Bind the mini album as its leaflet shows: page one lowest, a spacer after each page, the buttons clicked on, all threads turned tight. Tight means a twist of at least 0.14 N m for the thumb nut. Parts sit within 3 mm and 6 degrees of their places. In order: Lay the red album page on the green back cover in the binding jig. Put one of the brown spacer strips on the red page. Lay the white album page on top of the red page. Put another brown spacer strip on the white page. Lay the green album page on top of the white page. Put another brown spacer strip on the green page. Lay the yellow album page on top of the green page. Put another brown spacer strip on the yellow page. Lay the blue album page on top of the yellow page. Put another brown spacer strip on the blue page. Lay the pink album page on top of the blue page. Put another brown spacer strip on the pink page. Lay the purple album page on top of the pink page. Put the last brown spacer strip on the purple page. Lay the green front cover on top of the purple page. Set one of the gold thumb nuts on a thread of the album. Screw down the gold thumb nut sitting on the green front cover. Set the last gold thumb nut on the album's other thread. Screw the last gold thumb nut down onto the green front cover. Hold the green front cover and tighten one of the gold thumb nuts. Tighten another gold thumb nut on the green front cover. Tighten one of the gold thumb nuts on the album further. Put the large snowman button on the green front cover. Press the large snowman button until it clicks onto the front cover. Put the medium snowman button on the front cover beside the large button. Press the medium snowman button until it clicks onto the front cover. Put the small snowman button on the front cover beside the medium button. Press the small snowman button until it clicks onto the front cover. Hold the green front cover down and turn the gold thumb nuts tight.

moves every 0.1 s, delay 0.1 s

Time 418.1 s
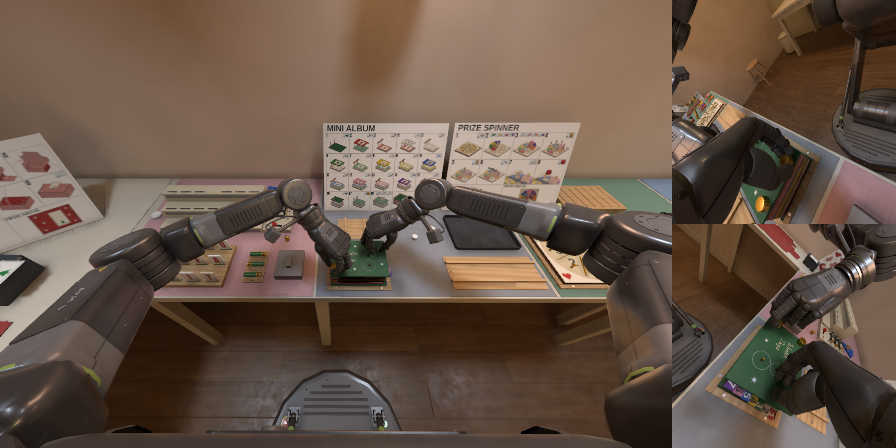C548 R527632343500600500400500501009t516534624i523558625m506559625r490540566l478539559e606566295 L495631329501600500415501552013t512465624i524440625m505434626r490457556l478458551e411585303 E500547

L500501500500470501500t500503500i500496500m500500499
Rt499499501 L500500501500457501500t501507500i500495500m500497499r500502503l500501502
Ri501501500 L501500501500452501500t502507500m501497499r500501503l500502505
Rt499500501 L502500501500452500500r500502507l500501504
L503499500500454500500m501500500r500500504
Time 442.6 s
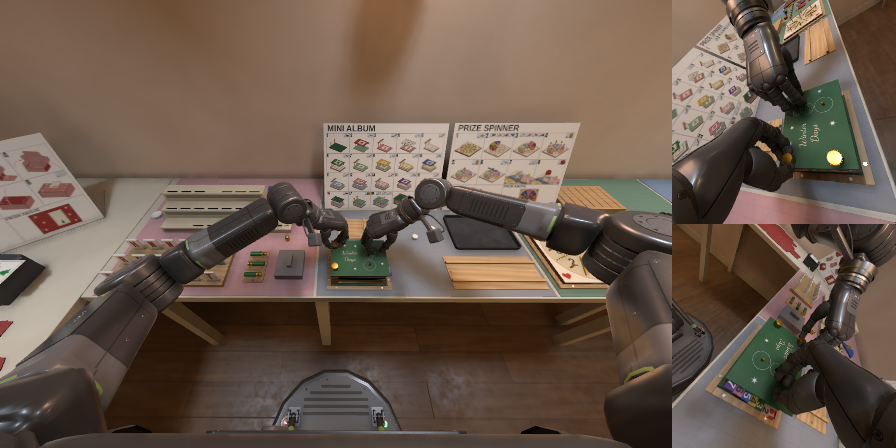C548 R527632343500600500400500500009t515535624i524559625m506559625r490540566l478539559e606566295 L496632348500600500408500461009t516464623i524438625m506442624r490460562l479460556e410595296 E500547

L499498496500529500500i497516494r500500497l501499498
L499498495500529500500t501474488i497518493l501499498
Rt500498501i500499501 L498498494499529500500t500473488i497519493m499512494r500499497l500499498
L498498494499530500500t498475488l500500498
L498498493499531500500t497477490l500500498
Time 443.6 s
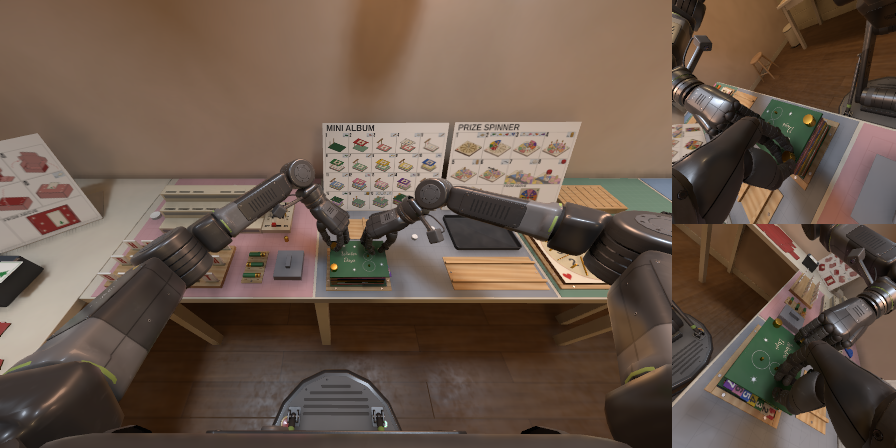C548 R526632342499600500400499500008t516535624i524558626m506559625r490540566l478539559e605566293 L495632347501600502414500551006t519461623i525436626m504444624r490458556l478458551e423588305 E500547

Lt498483492m501506496r500498499
Rt498498501i501501500 L495499492499501501500t498483493m502506497
hold
Lt498481492i497516495m502507496
Ri500501500 Lt499490496i499508498m501504498
Rt497497501 L495499492498500501500t499500500i500501500m499500500
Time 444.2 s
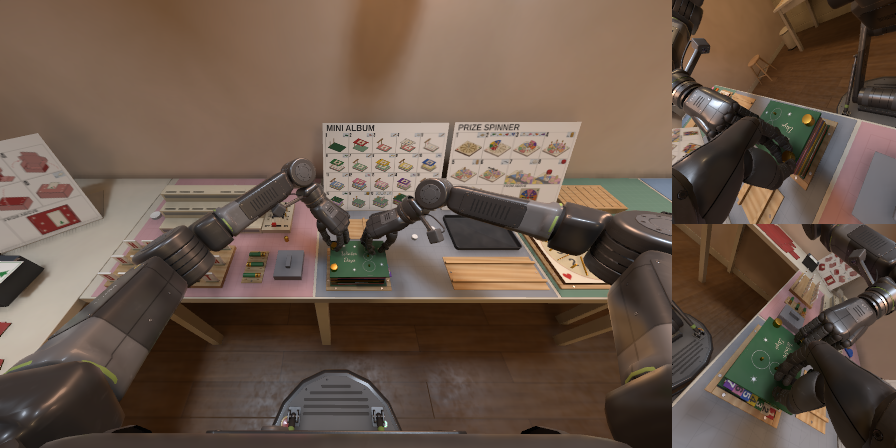C548 R526632342500600500400500501008t516536624i524558625m506559625r490540566l478539559e605566293 L495632347501600502415500552006t520460623i524435626m504444624r490457556l478458551e424587305 E500547

Lt500501500i500499500m499499500
L495499492499500501500t500502500i499498500m500498500
L496498493499500501500t500502500i500498500m501498500
L496495493498500501500t500503500i500498500m501498499
L497488493498500500500t498507501i500497499m502494499r500500503l500500502
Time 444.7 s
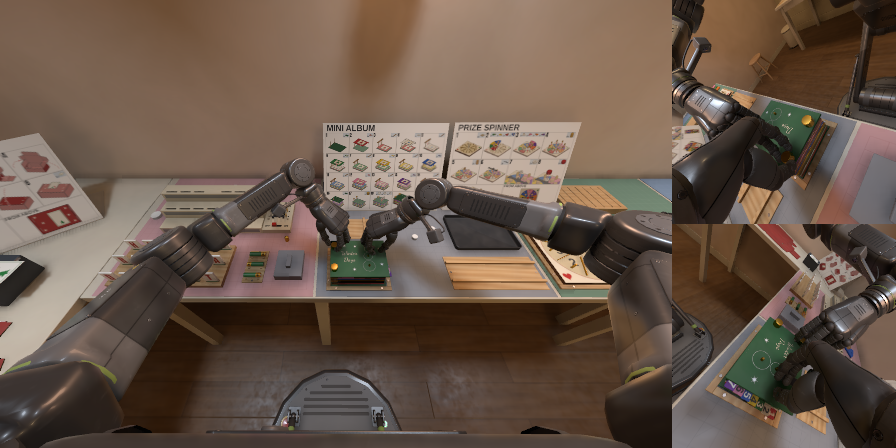C548 R526632342500600500400500501008t515536625i524559625m506559625r490540566l478539559e606566294 L495631348500600502414499551011t520462623i524432626m502440625r490457556l478458551e424588305 E500547

L496481497500499500500t497508501i499500499m503497498r500502505l500501503
L499483494500489500500t496507501i499502499m504496500r500503507l501502506
L502492484499471501500t497505501m502498501r500501504
Rt501497500 L502499476499458501500r500500502l500500503
L502499474500454500500r500500502l500500502
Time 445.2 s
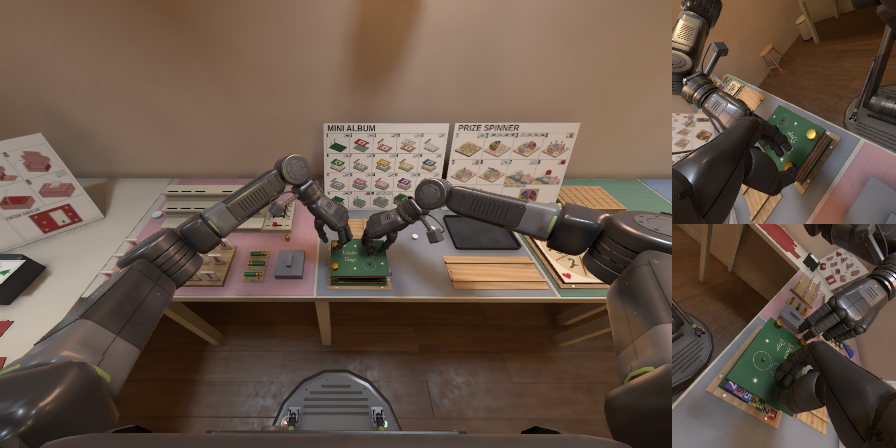C548 R527632343500600500400500501008t514535625i524559625m506559625r490540566l478539559e606566295 L495625342499600500403499524024t516472624i524433625m506433625r490459562l479460557e413590301 E500547

Ri500499500 L503499473500455499500
L503500473500456500500t499500500r500500502e487522478
L503502479500464500500r500500502l500500501e498523481
L502507490500481499500e501515488
Rt501499501 L501513498r500501501
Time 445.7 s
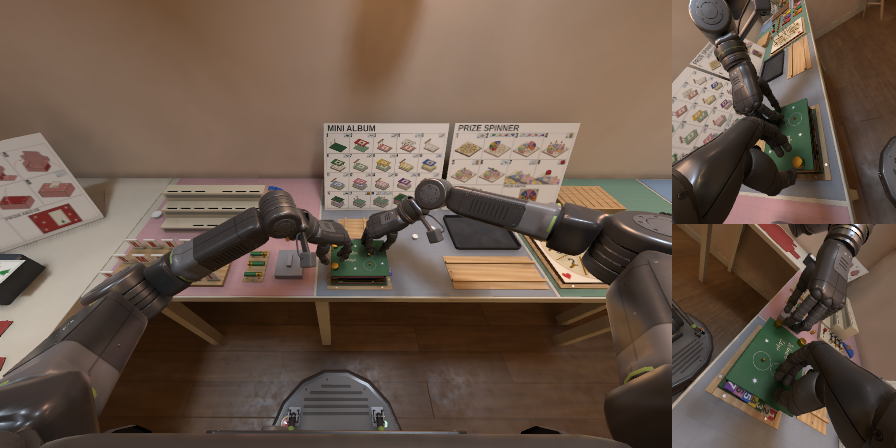C548 R527632343500600500400500501009t514534624i524558625m506559625r490540566l478539559e606566295 L496626331499600500411500454025t515473624i524433625m506433625r490459565l478460558e406599292 E500547

L500517500r500501501l501501501
Rt502499501i499501500 L500513500
L500506500
hold
hold
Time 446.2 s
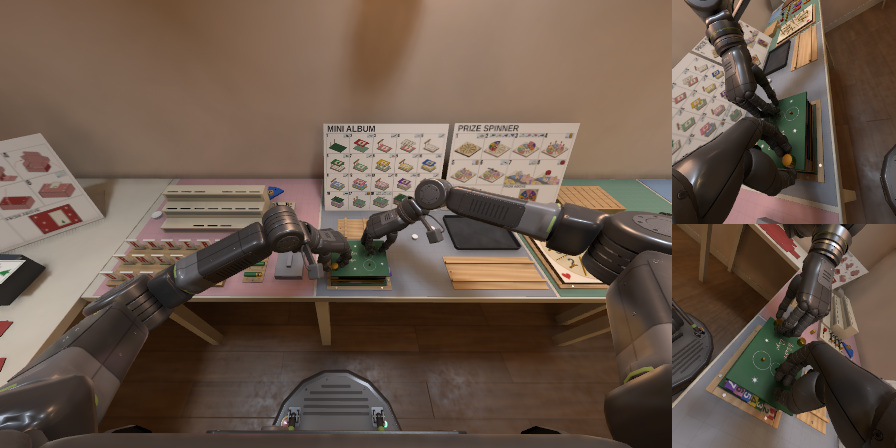C548 R527632343500600500400500501008t515536624i523559625m506559625r490540566l478539559e606566295 L496632330500600500413500450025t515473624i524433625m506433625r490460566l479461560e405602289 E500547

Ri501500500 Lt500497500i500502500m500501500
Lt500495500i500505500m500504500
Lt500495500
Lt500495500i500505500m500504500
Ri500499500 Lt500495500i500505500m500504500
Lt500501500m500504500
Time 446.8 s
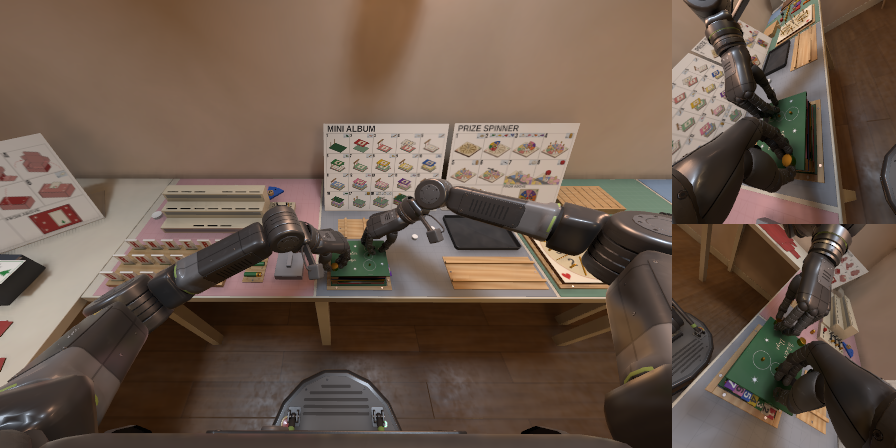C548 R527632343500600500400500501008t515536624i524558625m506559625r490540566l478539559e606566295 L496632330500600500413500450016t515468625i524438625m506438625r490460566l479461560e405602289 E500547

Lt501494498i500503499m500502499
Lt502478492i498510496m500508496r500500498l500499498
L499499499500501500500t504465484i497516493m499513493r500500497l500500497
L499499498500511500500i497516493l501500497
L499498497500522500500i497517493m499513494r500500497l501500497
Ri500501500 L498498497500527500500t505470486r500500497
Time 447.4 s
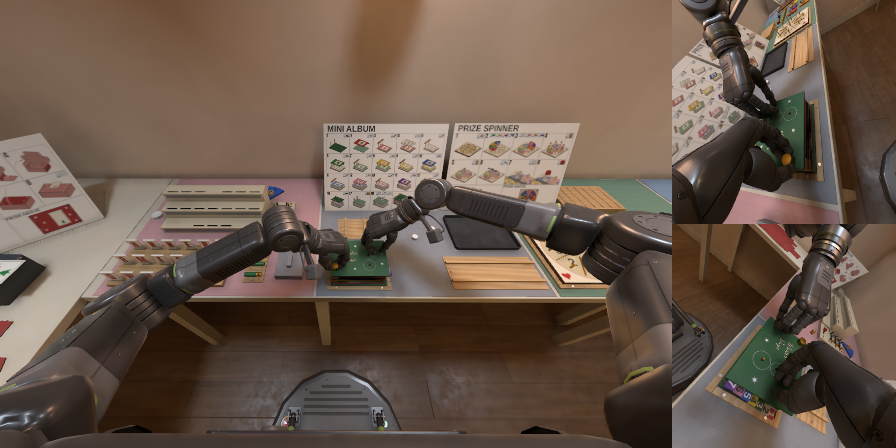C548 R527632343500600500400500501008t515535624i524558625m506559625r490540566l478539559e606566295 L496632330500600500408500460009t515464624i524439625m505441624r490460563l479461557e405600290 E500547

L498499496500528500500t504471487r500500497l500500498
L498499496500529500500t503474488m501512494r500500497l500500498
L498498496499530500500t501476490i496516494m501511495l500500498
Rt501497500 L497498495499530500500t500479491m501510496r500499497l500499498
L496498494499529500500t500480492i497516494m501510496l500499498
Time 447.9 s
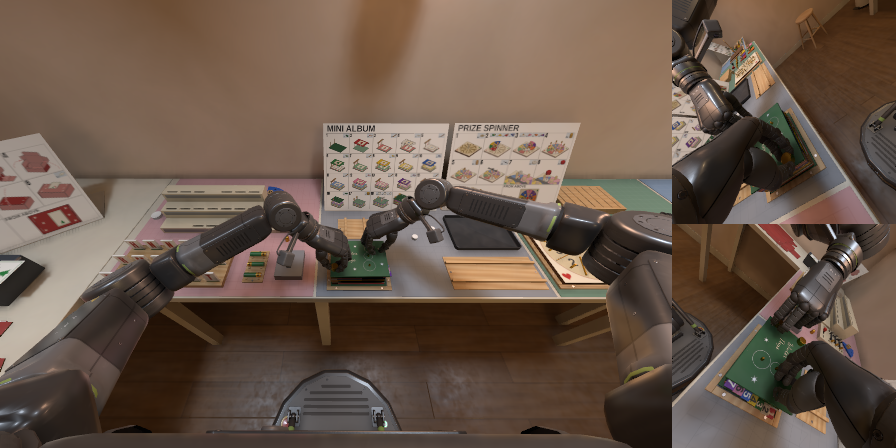C548 R527632343500600500400500500008t516536624i524559625m506559625r490540566l478539559e606566294 L495632329500600501401500512009t517463623i524439626m504440625r490460559l479461553e408595295 E500547

L496499495499529500500t499481492i498515494m501510495
Rt500497501 L495499495499528501500t500482493r499499499l500499499
L495498495499519501500t500483493i497513495m501510495
Lt502482493r500499499l500499499
Lt503480492m501514493r500499499l500499499
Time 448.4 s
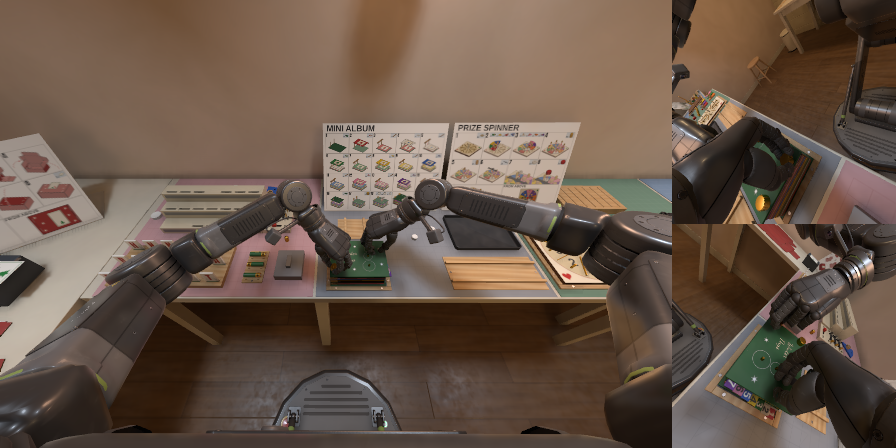C548 R526632343500600500400500500008t516536624i524559625m506559625r490540566l478539559e605566294 L495632329501600501414500552009t514463624i524441625m504438625r490459557l478459552e414593299 E500547

Lt504478491m501517492
Lt504482494i499507498m500514494
Lt501493498i500502499m500506498
Ri500500501 L496499497500499501500t500501500i500499500m499500500
Lt500501500i500498500m500499500
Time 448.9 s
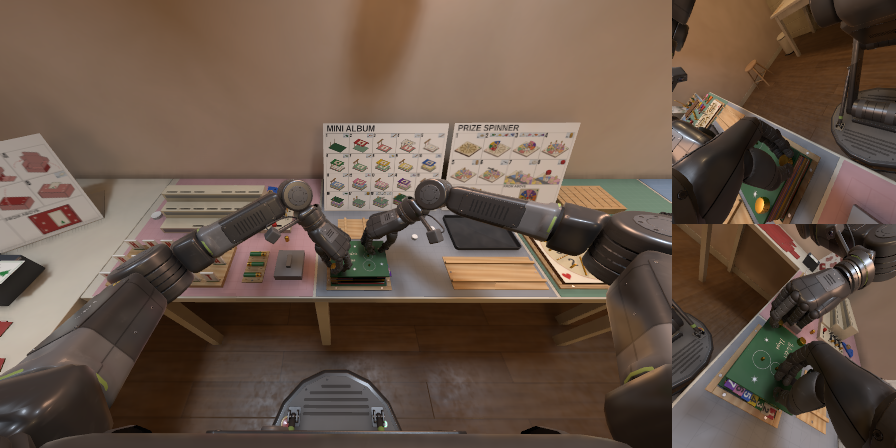C548 R527632343500600500400500501008t515536624i524558625m506559625r490540566l478539559e606566294 L495632329501600500415500553009t512464624i523444624m504436626r490458556l478458551e414593300 E500547

Ri500500501 L497500498500496501500t501502499i500497500m500499499
Rt500498501 L499500500500481501500t500503500i500497500m500499499
L500500501499463500500t500507500i500494500m500497499r500501501l500501501
L501500501500455500500t501507501i500494501m501497499r500501504l500502504
Ri500502500 L502500502500453500500t502506501i500494501l500501503
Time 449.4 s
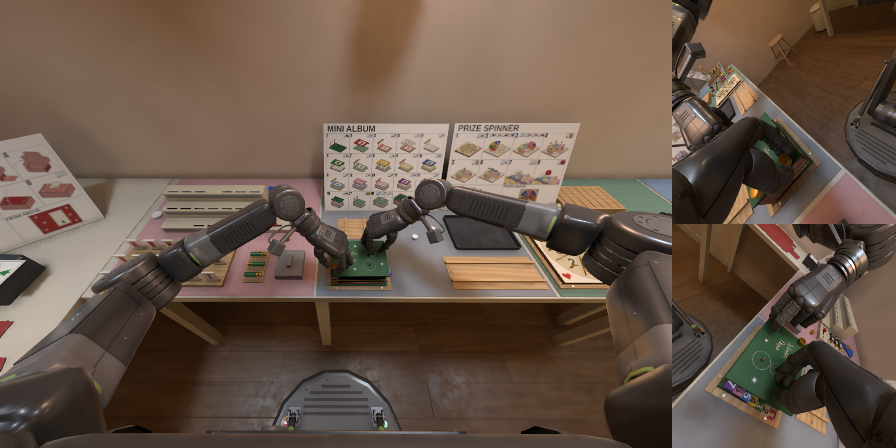C548 R527632343500600500400500501008t515535625i523557626m506559625r490540566l478539559e606566295 L495632329499600500400499509022t513470624i523437624m504430625r490459558l478459552e407596294 E500547

L503499502500453500500i500495501m502499500r500501507l501501505
L503499501500455500500i500496501m501502500
Ri501502500 L502499501500471500500i500498500m501503500r500500504l500500503
L501499500501489500500i501500500r500500502l500500502
Li500501500r500500502l500500502
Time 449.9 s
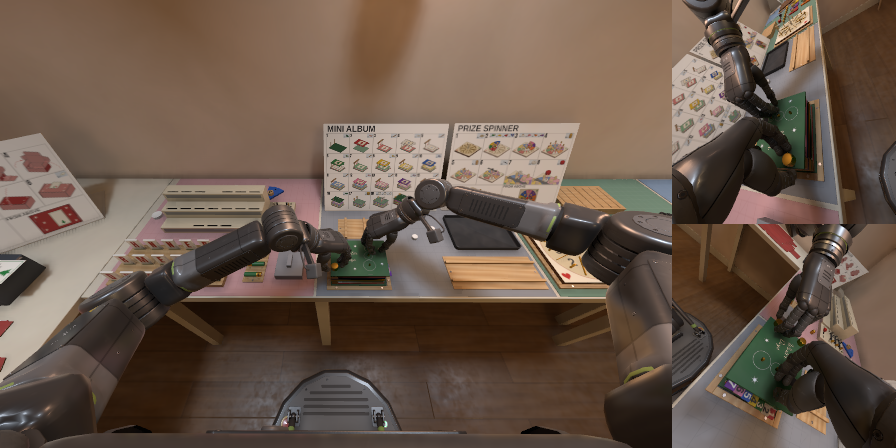C548 R527632343500600500400500501008t515536624i524559625m506559625r490540566l478539559e606566295 L496632330500600500413500450027t514473624i524432625m506432625r490460565l478460557e404600290 E500547

L500500499500500500500i500501500
Lt501498500i500502500m500502500l501501501
Lt501495500i500505500m500507500
Li500505500m500504500
Lt500495500i500505500m500505500
Rt501497501 Lt500496500i500506500m500505500
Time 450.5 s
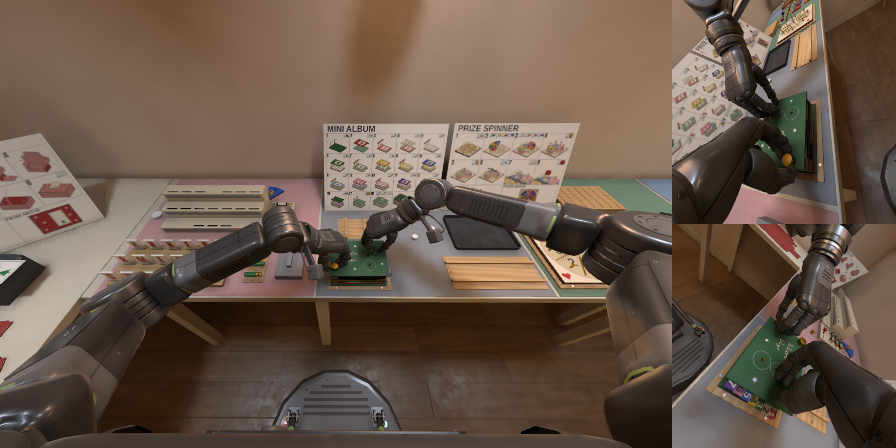C548 R527632343500600500400500501008t515536624i524559625m506559625r490540566l478539559e606566295 L496632330500600500413500450018t515470624i524436626m506437625r490460566l479461559e405600290 E500547

Lt500496500
Ri499500501 Lt501487495i499507497m499505497r500500499
Lt503472487i497514494m499511493r500500497l500500498
L499499499500501500500t504468484i497515493m499513492
Ri500501500 L499498499500511500500t504470486i497516494r500500497l501500497
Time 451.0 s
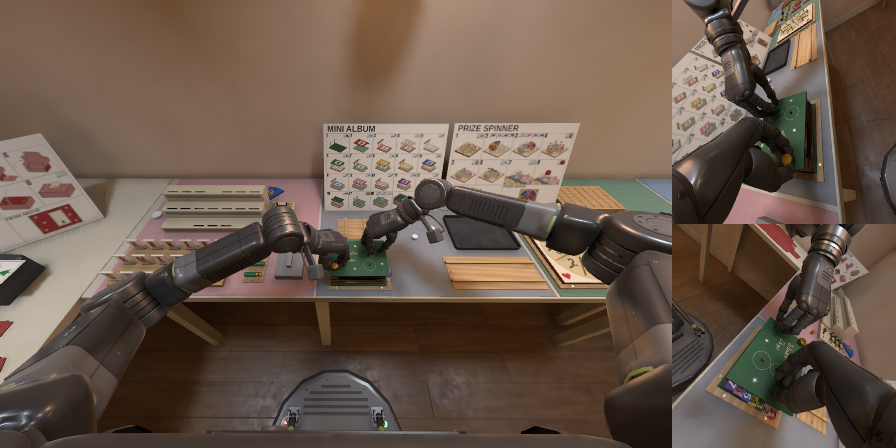C548 R527632343500600500400500500008t514535625i523558626m506559625r490540566l478539559e606566295 L496632330500600500413500450010t515464623i524439625m506440624r490460564l479461558e405600290 E500547

L499498498500522500500t505468484i497519492m499515492r500500497
Rt502498500 L499498498500528500500r500500497l501499497
L499498497500529500500t503470485i496519492m500514493r500500497
L499498497500529499500t502473487i495517493r500500497l500500498
L499498496499529499500t501475488m502513494r500500497l500500498
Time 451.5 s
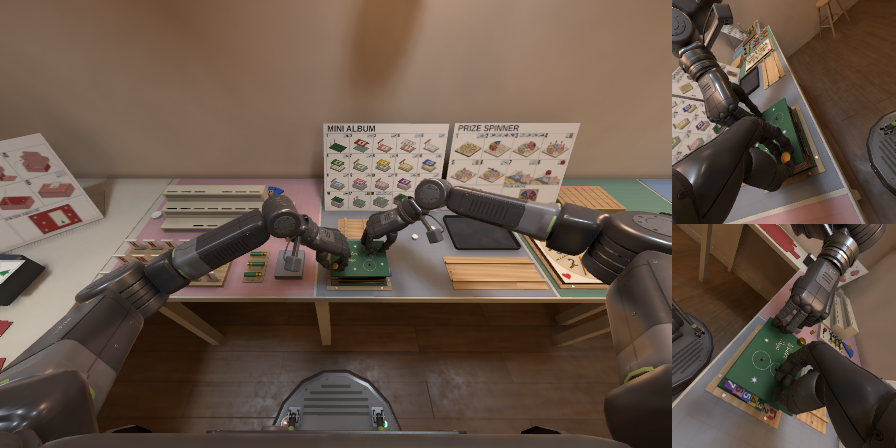C548 R527632343500600500400500500009t515535624i523558625m506559625r490540566l478539559e606566295 L495632330500600501400500496007t518462623i525439625m504441624r490460560l479460554e405596293 E500547

L498498495499529500500t499476489r500499497l500500498
Ri501501500 L498498495499529501500t498477489m501512494l500499498
L497498494499530501500t498478490
L496498494499529500500i496518493m501511495r499499499l500499499
Rt500498501 L496498494499519500500t497479491
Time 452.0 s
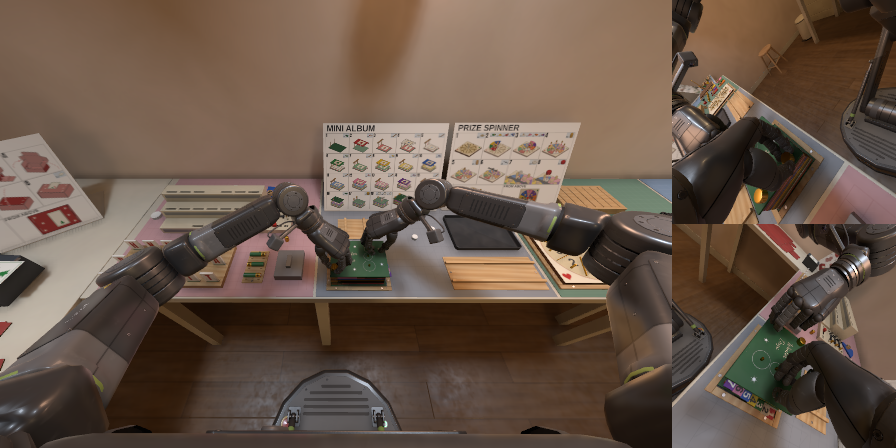C548 R526632342500600500400500500009t516535624i524559625m506559625r490540566l478539559e606566294 L495632329501600501410500543007t518462623i524438626m504441624r491459557l479460552e411593298 E500547

hold
Rt499498501 L495498494499502502500t498479491i497517493r500498499l500499500
Ri499500500 Lt498479491i497516494
Lt500479491i498512495
Ri499499500 Lt500483493i498509496m501511494
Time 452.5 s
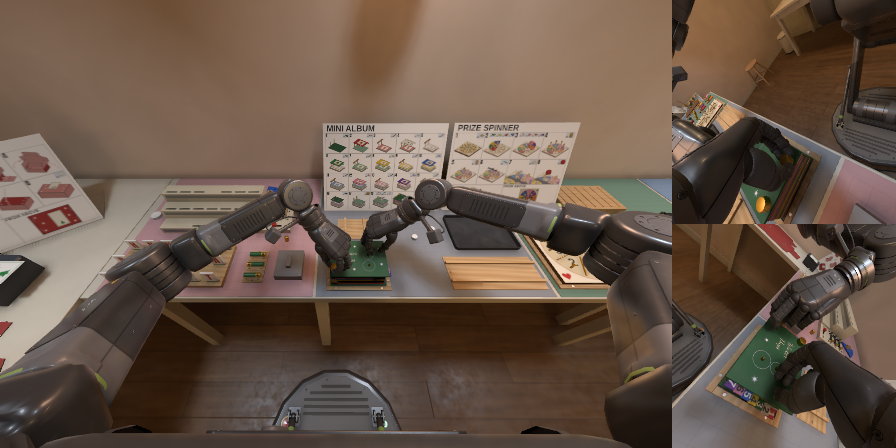C548 R526632343500600500400500500008t515536624i524559625m506559625r490540566l478539559e606566294 L495632329501600501415500553009t514463623i523441625m504438625r490457556l478458551e413592300 E500547

Rt500497501i500499500 L496499497499500501500t501493498i499503499m501504498
L496499497499499501500t501500500i500499500m500501500r500501500
Lt501501500i500498500m499500500
L497499497500496501500t501502500i500498500m499500500
L498500499500481501500t500503500i500497500m500499499
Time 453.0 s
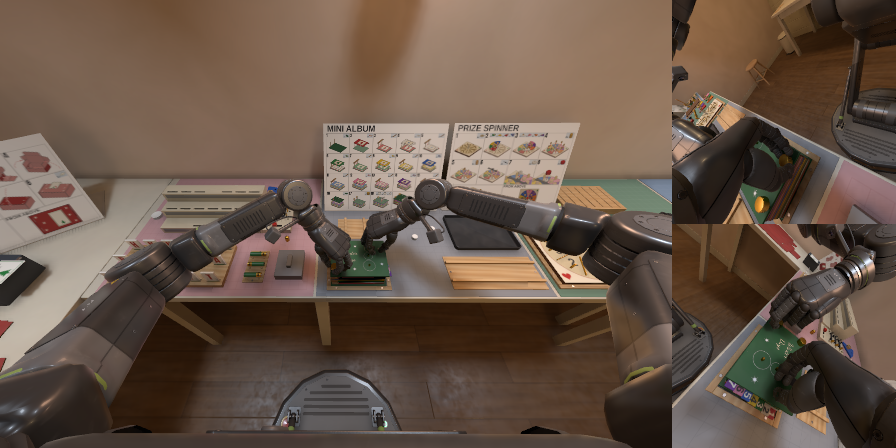C548 R527632343500600500400500501008t515536624i524558625m506559625r490540566l478539559e606566295 L495632329501600500414500551013t514465623i523440624m503434626r490458556l478458551e413592300 E500547

L499500501500464501500t500506500i500494500m501497499r500500501l500501501
L500500501500454501500t500507501i500495501m501496499r500500503l501502503
Rt500497500 L501500501500452500500m502497499r500501503l501503504
L502500501500452500500t501504501i500498501m502499500r500501507l501501505
L503499501500455500500m502502500r500501505
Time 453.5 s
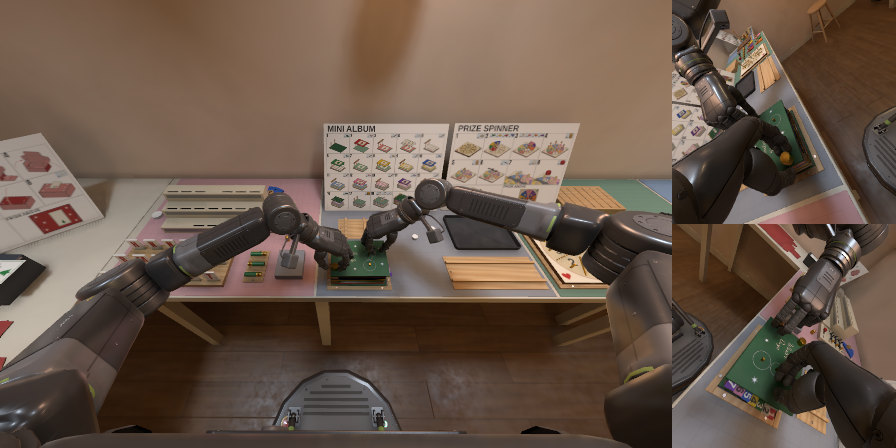C548 R527632343500600500400500501009t515535624i524558625m506559625r490540566l478539559e606566295 L495632330499600500403499474026t515472624i523433626m505430625r490459560l479461555e404596292 E500547

L503499501501471499500r500501504l500501503
L501499500501489499500r500500502l500500502
Rt501498501 Lr500500502l500500502
Ri500501500
L500499500t500497500i500503500m500502500
Rt501498501 Lt500494500i500506500m500507500r500500501
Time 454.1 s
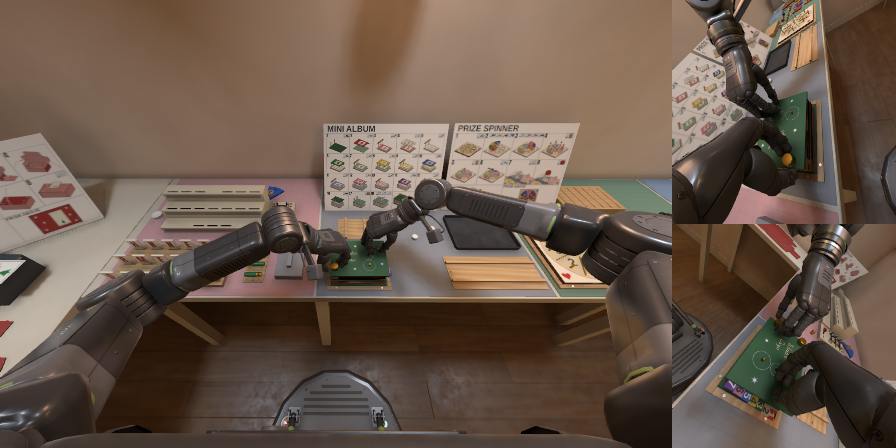C548 R527632343500600500400500501009t515535624i524558625m506559625r490540566l478539559e606566295 L496632330500600500413500450026t515473625i523433626m506432625r490460565l479461559e404599290 E500547

Rt501498501 Lm500505500
Rt501498501 Lt500495500i500506500m500505500
Li500502500
Lt501488496i499507497m500505498r500500499l500500499
Lt502478491i498512495m499509495r500500497l500500497
Lt502476490i498514495m499510495l501500497
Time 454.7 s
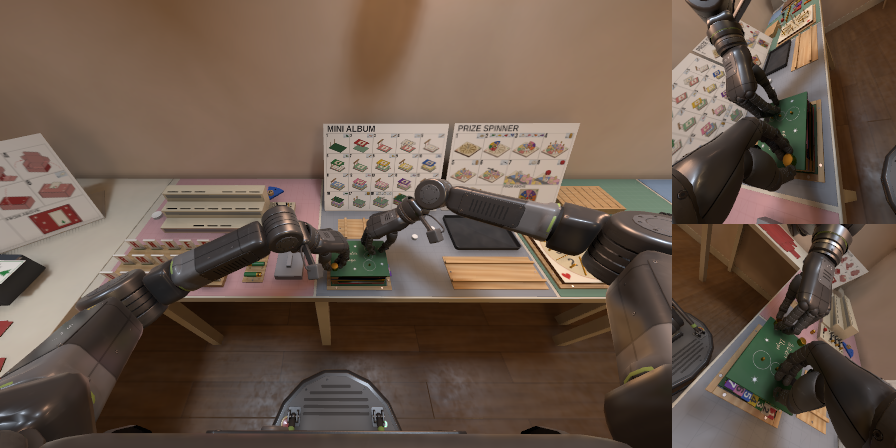C548 R527632343500600500400500501008t515536624i524559625m506559625r490540566l478539559e606566295 L496632330500600500413500450013t515467625i524438626m506440625r490460566l479461559e404599290 E500547

L500499499500501500500i498514495r500500497
L500499498500511500500t503476490i498515494m500509496r500500497l501499498
L499499498500522500500t503477491i497515495l500500498
L499499497500528500500t503476490i497516494r500500497l500500498
L499499496500529500500t502474489i496518494m500510496r500500497l500500498
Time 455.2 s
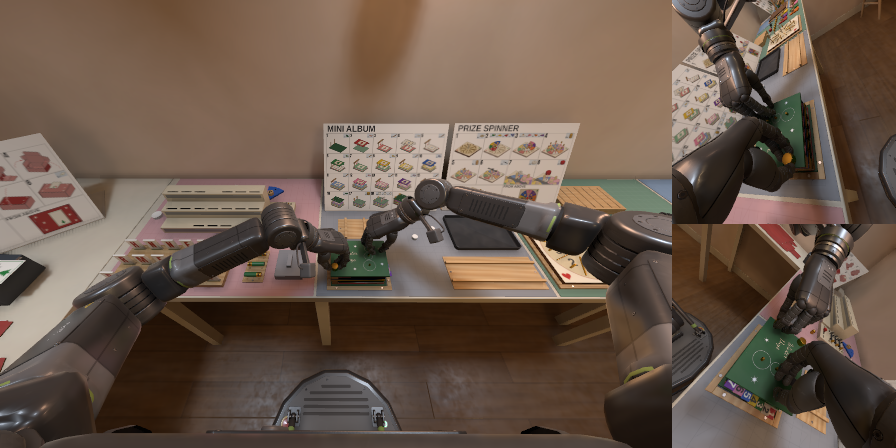C548 R527632343500600500400500501008t515536624i524559625m506559625r490540566l478539559e606566295 L496632330500600501407500465010t516465624i525438625m506442624r490460561l479460555e403597291 E500547

L498499495499529500500t501473488i496520492m500511495l500499498
L498499494499529500500t500474488r500499497l500499498
Rt499497501 L498499493499530500500t498477490i497520492m500509496
L497499493499530500500t496479491i498519493m500507497l500499499
L496499492499530501500t495481492i498520492m500506497r499499499l500499499
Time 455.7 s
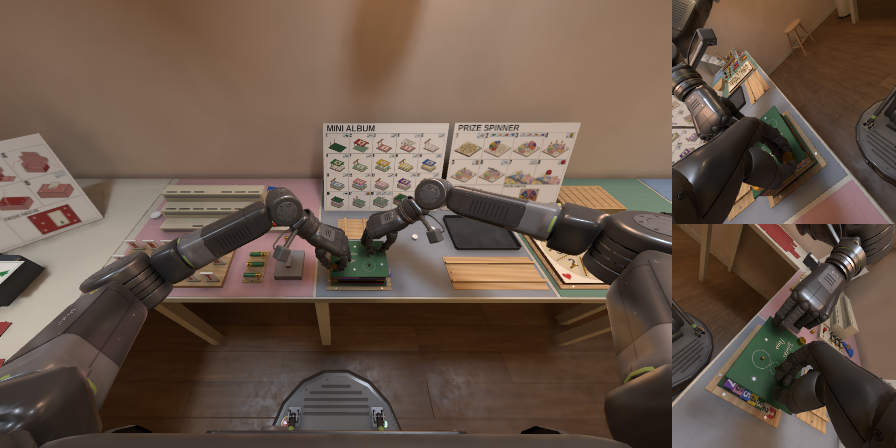C548 R527632342500600500400500500008t516536624i524559625m506559625r490540566l478539559e606566294 L495632330500600502401500517008t520462623i522436626m505443624r491459557l479459552e407593296 E500547

L495498492499529501500t494482492
Rt498496501 L495498492498520501500t498481492i499516495m501506497r499499499
Lr500498499
Rt498495501 Lm501507496
L494499492
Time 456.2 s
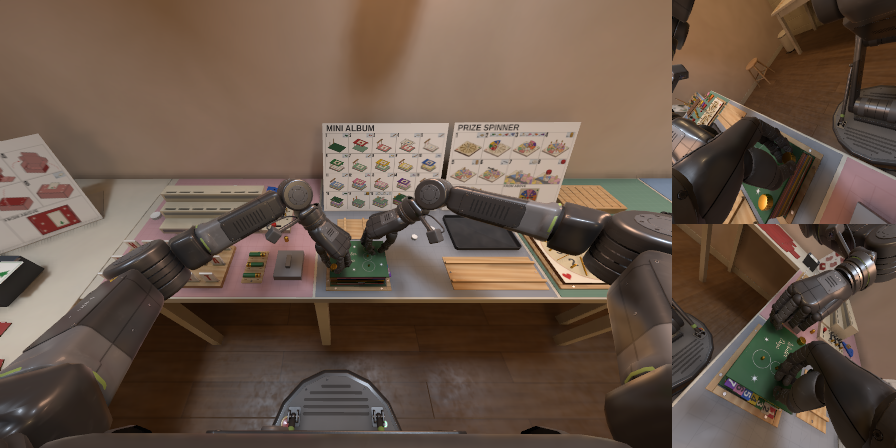C548 R526632342500600500400500501007t516537624i524559625m506559625r490540566l478539559e605566294 L495632330501600502415500552008t519462623i524436626m504443624r490458556l478458551e413591300 E500547

Rt498495501 Lt499485494i498513496m501506497
Rt498495501 Lt499495498i499505499m501503499
L495499492498500501500t500501500i499500500m501500500r500501500
Rt498494501 Lt500502500i499499500m500499500
L495500493499497501500t500502500i500498500m500500499
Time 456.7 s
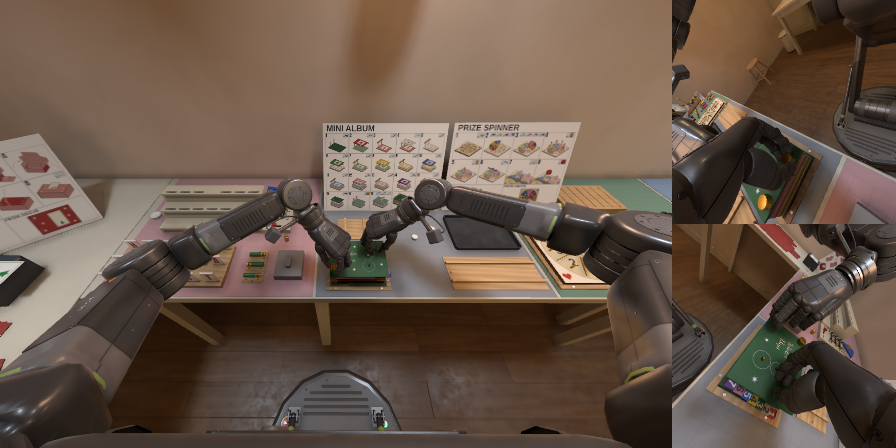C548 R526632342500600500400500500008t514536624i524559625m506559625r490540566l478539559e606566294 L495632329501600501415500552012t519464623i524437626m504437626r490457556l478458551e413591300 E500547

L497501498500482501500t500502500i500496500m500502498
L499501501499464501500t500506500i500495499m501500498r500500501l500500501
Rt500496501 L500501502499455501500t498507501m501498499r500501504l500500503
Rt500496501 L500501502500452500500t497507501i500499499m502498499l500501503
Rt500496501 L502500502500452500500r500502507l501502505
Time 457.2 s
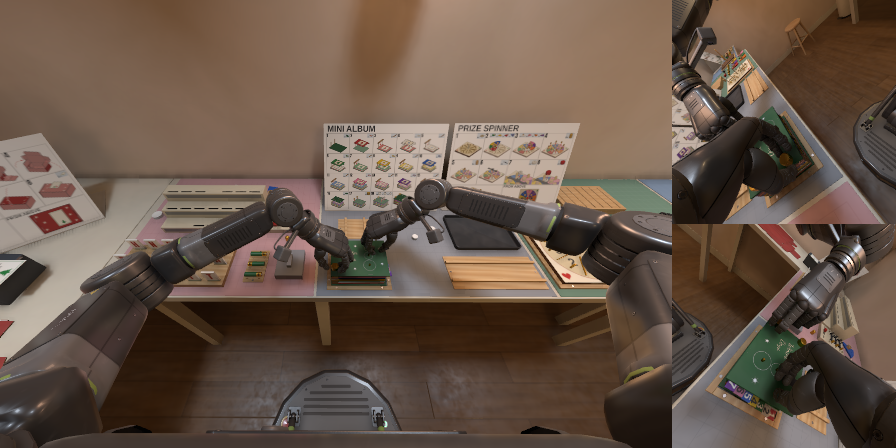C548 R527632343500600500400500501009t514535624i524559625m506559625r490540566l478539559e606566295 L495632330499600500400499493024t517471624i524431625m505433625r490459559l478459553e404594294 E500547

Rt500496501 L503499501500454500500t498503500i500501500m502499500r500501505l500501503
L502499500501470499500i500501500r500501505l500500503
Rt501497501 L501498500501488499500t499501500l500500502
hold
hold
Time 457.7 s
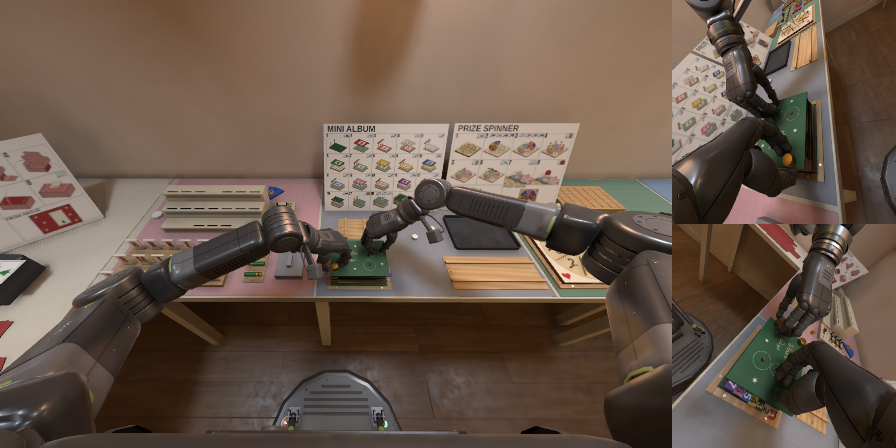C548 R527632343500600500400500501009t515535624i524559625m506559625r490540566l478539559e606566295 L496632330500600500414500450027t515474624i524432625m507432625r490460565l478460558e403598291 E500547

Lt500499500i500502500m500501500l501501502
Lt500493500i500507500m500507500
Rt501497501 Lt500495500i500504500m500503500
Lt501484496i499507498m499507498r500499499l500500499
Lt500499500i500503500m500502500r500500501l500499500
Lt500503501i500499501m500503501
